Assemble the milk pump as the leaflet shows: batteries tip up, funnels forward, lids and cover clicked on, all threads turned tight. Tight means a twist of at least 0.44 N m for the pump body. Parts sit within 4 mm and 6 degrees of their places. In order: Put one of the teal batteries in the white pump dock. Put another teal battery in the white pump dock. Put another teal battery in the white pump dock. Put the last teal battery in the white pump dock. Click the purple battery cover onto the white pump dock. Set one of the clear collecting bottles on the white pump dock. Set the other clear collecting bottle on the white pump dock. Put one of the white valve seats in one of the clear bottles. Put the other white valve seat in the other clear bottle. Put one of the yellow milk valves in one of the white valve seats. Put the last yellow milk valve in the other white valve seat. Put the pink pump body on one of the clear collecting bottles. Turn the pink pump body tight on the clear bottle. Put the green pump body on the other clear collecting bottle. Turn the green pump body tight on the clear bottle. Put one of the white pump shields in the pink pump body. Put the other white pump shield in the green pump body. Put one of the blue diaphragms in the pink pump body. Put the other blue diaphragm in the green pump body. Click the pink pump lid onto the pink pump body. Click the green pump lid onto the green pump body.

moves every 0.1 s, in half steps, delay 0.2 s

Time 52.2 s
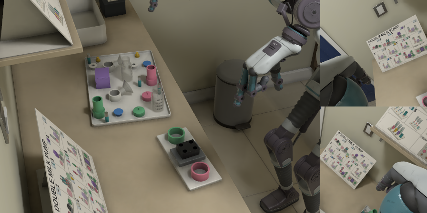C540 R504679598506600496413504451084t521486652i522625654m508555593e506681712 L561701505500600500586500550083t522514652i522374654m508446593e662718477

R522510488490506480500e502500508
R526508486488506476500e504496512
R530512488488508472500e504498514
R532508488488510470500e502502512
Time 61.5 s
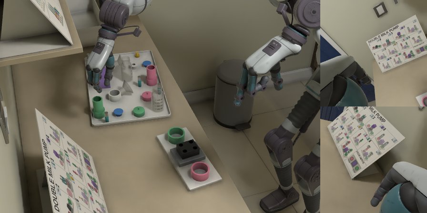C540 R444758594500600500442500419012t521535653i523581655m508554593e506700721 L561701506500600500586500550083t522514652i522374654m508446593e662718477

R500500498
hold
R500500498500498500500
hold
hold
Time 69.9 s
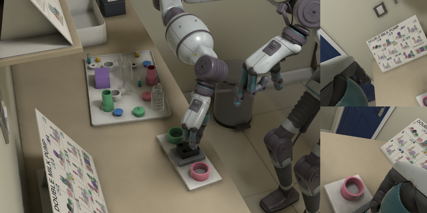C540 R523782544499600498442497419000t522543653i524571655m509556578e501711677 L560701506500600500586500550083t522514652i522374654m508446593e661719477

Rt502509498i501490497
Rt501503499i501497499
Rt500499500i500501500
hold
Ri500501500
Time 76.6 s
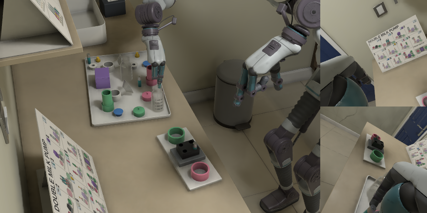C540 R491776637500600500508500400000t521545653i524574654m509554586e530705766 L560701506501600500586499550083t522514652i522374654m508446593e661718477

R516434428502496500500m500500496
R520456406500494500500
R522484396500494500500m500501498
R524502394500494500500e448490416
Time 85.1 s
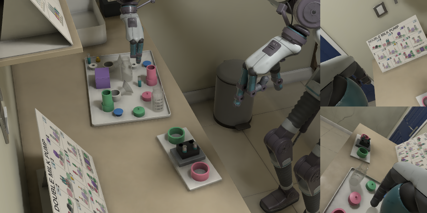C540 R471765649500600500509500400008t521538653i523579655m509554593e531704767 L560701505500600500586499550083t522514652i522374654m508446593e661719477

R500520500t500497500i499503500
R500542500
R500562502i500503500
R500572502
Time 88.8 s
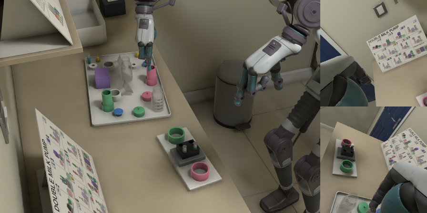C540 R485753622500600501479501402000t521542653i524571655m509555580e523698756 L561701506501600500586499550083t522514652i522374654m508446593e661719477

R548486400498530502500e458476424
R550486400500530502500e456472412 Le498502500
R550484400500532500500e456474402
R550490402500532500500e458482392
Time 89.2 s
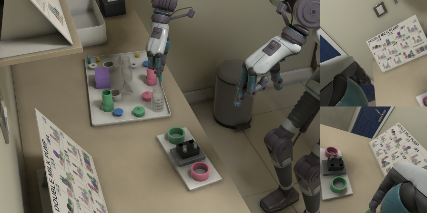C540 R496750600500600500457500410000t521542653i524571655m509555580e513693739 L560701506500600500586500550083t522514652i522374654m508446593e662718477

R548482400498530502500e464474386 Le500498500
R550490402500530502500e468478378
R550484400500532502500e474472370
R552504402500532500500e482482362
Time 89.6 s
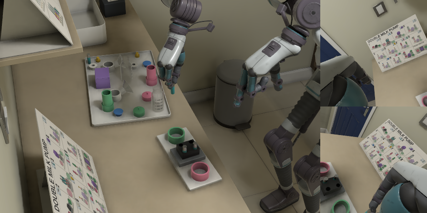C540 R507746579500600500437500422000t521542653i524571655m509555579e505688715 L560701505500600500586500550083t522514652i522374654m508446593e661718477

R548514400500530502500e488488364
R542538412500526502500e494504376
R534572434500520500500e498528398
R520586460500514502500e498542432
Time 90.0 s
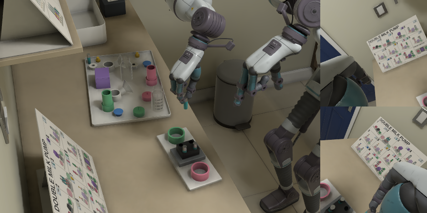C540 R517750558500600500422500438000t521542653i524571655m509555580e502686686 L561701505501600500586499550083t522514652i522374654m508446593e661719477

R508592484e496550468
R502582498e496544490
R500560502e498532496
R502538502e498522500
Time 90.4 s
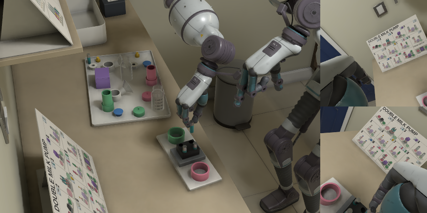C540 R520768552500600500418500443000t521542653i524571655m509555579e502695676 L560701505501600500586500550083t522514652i522374654m508446593e661719477

R500516500e498510504
R500502500
hold
hold
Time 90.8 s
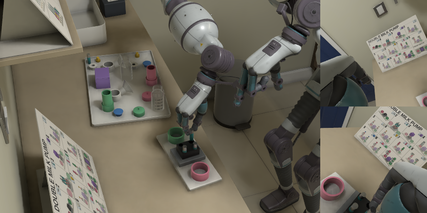C540 R520774552500600500418500443000t521542653i524571655m509555579e502698675 L561701505500600500586500550083t522514652i522374654m508446593e661719477

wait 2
R500502500498500500500
R500504500496500502500
R498506500494500502500
R500506500496500502500
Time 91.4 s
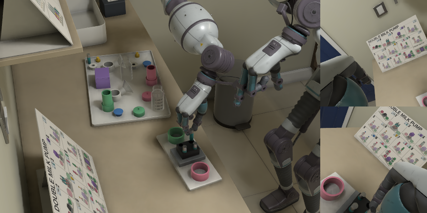C540 R520774552499600499418499443000t521542653i524571655m509555579e501699676 L561701505500600500586500550083t522514652i522374654m508446593e661719477

R500508500498500502500
R500510498
R500512500
R500510500
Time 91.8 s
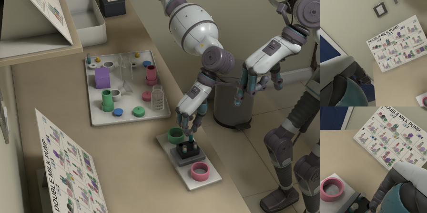C540 R520775552498600497418496443000t521542653i524571655m509555579e501701676 L560701506500600500586500550083t522514652i522374654m508446593e661719477

R500510500
R500510500
R500510500
R500510500
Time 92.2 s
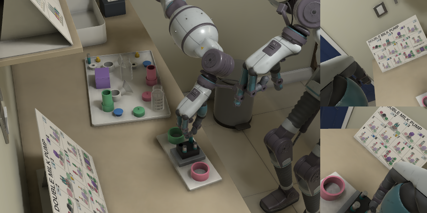C540 R520778552498600497418496443000t521542653i524571655m509555579e501702676 L560701506500600500586500550083t522514652i522374654m508446593e661719477

R502510500
R502510500
R500510500e500500500
R500510500
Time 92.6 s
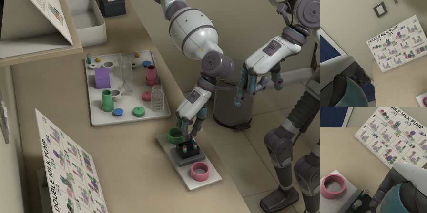C540 R520780552498600497418496443000t521542653i524571655m509555579e501704676 L560701506500600500586500550083t522514652i522374654m508446593e661719477

R500510500
R500510502
R498504500
hold
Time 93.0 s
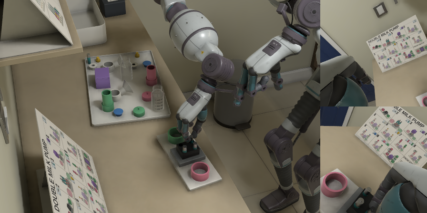C540 R520782552498600497418496443000t521542653i524571655m509555579e501704676 L561701506500600500586499550083t522514652i522374654m508446593e661719477

R500500500
hold
Rt502510497i501490497m500501499
Rt501503499i501497499m500500499
Rt500499500i500501500m500499500
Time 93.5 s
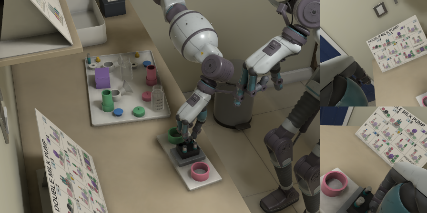C540 R520783552498600497418496443000t521542653i524571655m509555579e501705676 L561701506500600500586500550083t522514652i522374654m508446593e661719477

Rm500499501
Rt500499500
Rt500499500i500501500
Rt500497500i499503500
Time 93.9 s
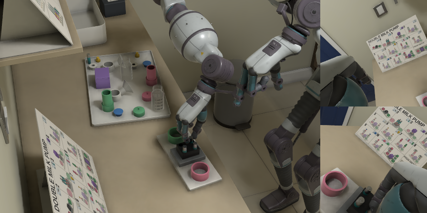C540 R520783552498600497418496443003t521541653i524573655m509555579e501705676 L560701506500600500586500550083t522514652i522374654m508446593e661719477

Rt500496500i499504500
Rt500497500i499504500m500500502
Rt500499500i499503500m500501505
R500496500i500502500m500500505
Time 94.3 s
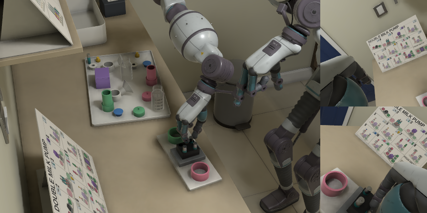C540 R520783552498600497418496443008t521537653i524576655m509555580e501705676 L560701506500600500586500550083t522514652i522374654m508446593e661719477

R500474500m499500509
R496450506e500468510
R478438528500498500500m500500506e498456542
R460442556500496500500e498462576
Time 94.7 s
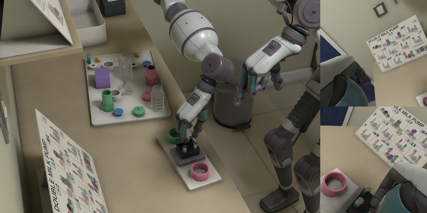C540 R520779552498600497418496443009t521537653i524578655m509554588e501701677 L560701505501600500586499550083t522514652i522374654m508446593e661719477

R444456578500494498500m500500502e500476604
R436474586500494498500e504486616
R434486590502494498500e510494614
R434490588502494500500e516494608
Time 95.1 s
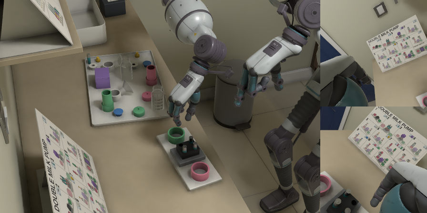C540 R510768565498600497420496440009t521537653i524578655m509554592e502695697 L561701505500600500586500550083t522514652i522374654m508446593e661719477

R436494588500494500500e520502610
R434494588500494500500e524502604 Le498500500
R434496590502494498500e528504596
R432488586500494498500e532496592 Le504496500
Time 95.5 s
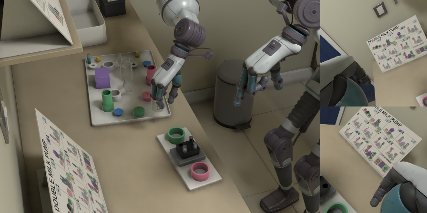C540 R496766584498600497423496437009t521537653i524578655m508554592e506696721 L561702505500600500586499550083t522514652i522374654m508446593e661719477

R436500588502494498500e534506588
R434490586500494500500e536502580
R436500590502494500500e536506574
R434494588500494500500e538504570
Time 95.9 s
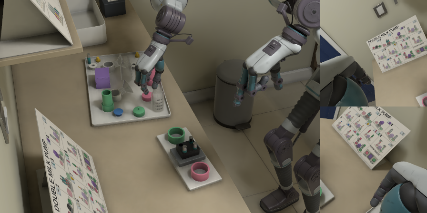C540 R481764604498600498426497433009t521537653i524578655m508554593e513696740 L560701506500600500586500550083t522514652i522374654m508446593e661719477

R432490586500494500500e538504566
R434494588500494498500e536508558
R436496590502494498500e534508552
R434492588502494500500e530504542
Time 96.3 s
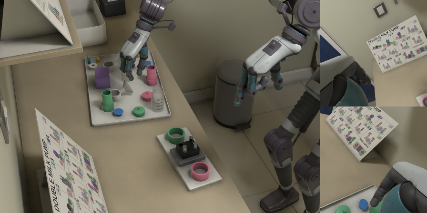C540 R467763623499600498429498430009t521537653i524578655m508554593e522697754 L561701506500600500586500550083t522514652i522374654m508446593e661719477

R434496586500494500500e528506538
R434494586500494500500e528506536
R434494588502494500500e522506528
R434492588502494500500e518504522
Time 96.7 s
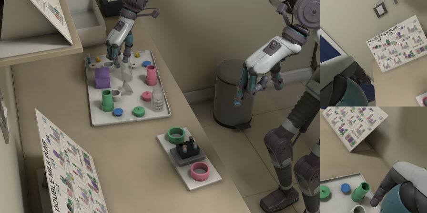C540 R453762642499600498432498426009t521537653i524578655m508554593e528698763 L561701505500600500586500550083t522514652i522374654m508446593e661719477

R434496588502494500500e514508516
R432494588500494500500e512506514
R434496588500494500500e506500508
R434496588502494500500
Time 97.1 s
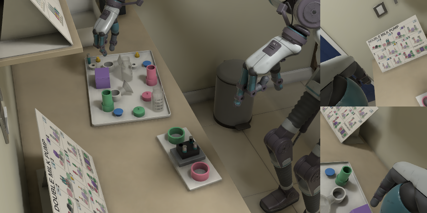C540 R438760662499600499436499423009t521537653i524578655m508554593e531700767 L561701505500600500586500550083t522514652i522374654m508446593e662718477

R434496588502494500500
R434504586502494500500
R440520580502494500500
R448532568500494500500
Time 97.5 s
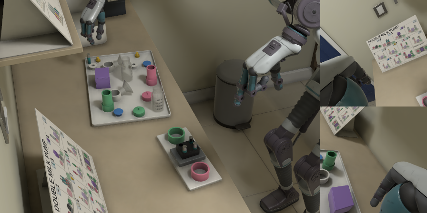C540 R424760681500600499440500420009t521537653i524578655m508554593e531701767 L561701506500600500586500550083t522514652i522374654m508446593e661719477

R470546542e492506490
R488548516
R500530500
R502512498
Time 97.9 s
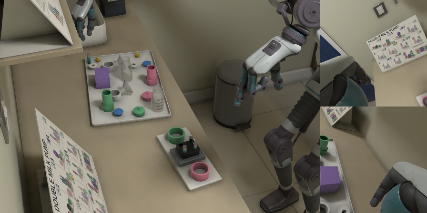C540 R415768693501600499443500418009t521537653i524578655m508554593e529703764 L560701506500600500586500550083t522514652i522374654m508446593e661719477

hold
hold
R500522500t500498501i499502500
R500548498t500497501i499503500
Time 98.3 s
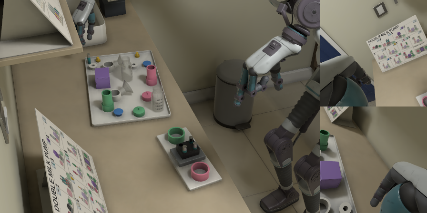C540 R415770693500600500442500418009t521537653i524578655m508554593e529703764 L561701505500600500586500550083t522514652i522374654m508446593e661719477

R500574498
R498580500t501499500
R500564500
R500538500
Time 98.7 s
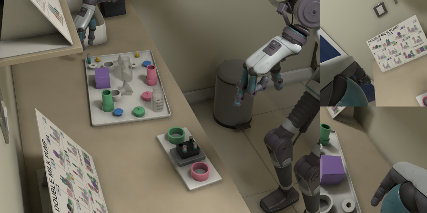C540 R415782693500600500442500418013t521535654i523581655m508555593e527707763 L561701506500600500586500550083t522514652i522374654m508446593e661719477

R500514500
hold
R500498500
hold
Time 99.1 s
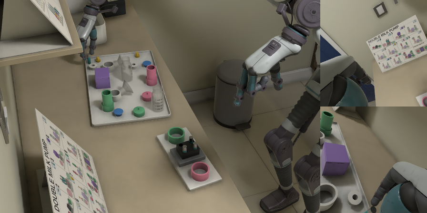C540 R415789693500600500442500418013t521534653i523581655m508555593e527709762 L560701506500600500586500550083t522514652i522374654m508446593e661719477

Rt500503500i501497500
Rt500506500i501494500
Rt500506500i501494500
Rt500505500i501494500
Rt500505500i501494500
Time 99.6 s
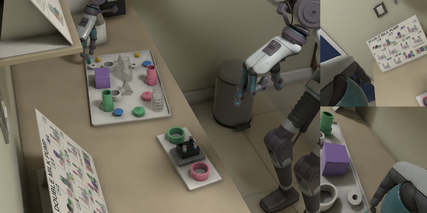C540 R415789693500600500442500418007t522538654i524577655m508555593e527709762 L560701506500600500586500550083t522514652i522374654m508446593e661719477

Rt500505500i500496500
Rt500503499i500496499
Rt501508497i501492497m500500497
R500498500t501511496i502488495m500499496
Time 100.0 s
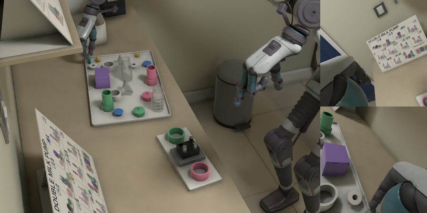C540 R415789693500600500442500418001t522542654i524573656m508555593e527709762 L561701506500600500586500550083t522514652i522374654m508446593e661719477

R500476500t501512496i502488496e504482504
R502448496t501513496i502487496m500500496e506480508
R512424482m500500496e510476512
R526420464i502487495m500500496
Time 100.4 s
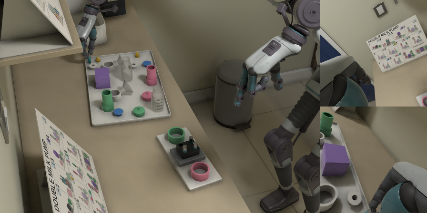C540 R415786693500600500442500418000t521543653i524572655m508554589e528706763 L560701506501600500586499550083t522514652i522374654m508446593e661719477

R542434436500498500500m500500496
R556464418502496500500m500500496
R558482410502496500500m500500496
R558492410500496498500e494490494
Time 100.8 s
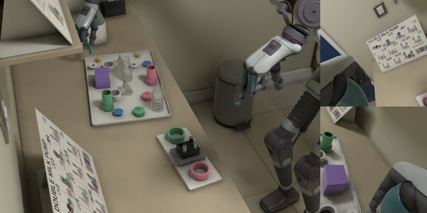C540 R422771683500600500443500418000t521543653i524572654m509554584e530703765 L561701506500600500586499550083t522514652i522374654m508446593e662719477

R560496408m500501497e492488490
R562496408498496500500e490492488
R562496408e486492482
R562502410500496498500e484494480
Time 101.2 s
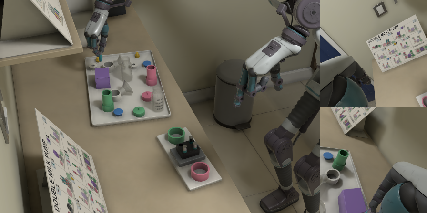C540 R435769663500600500445500417000t521543653i524572654m509555580e528701764 L560701505501600500586499550083t522514652i522374654m508446593e661719477

R562500408e482492476
R562502408500496500500e478494470
R560496406e476490466
R562502408500496498500e474492462
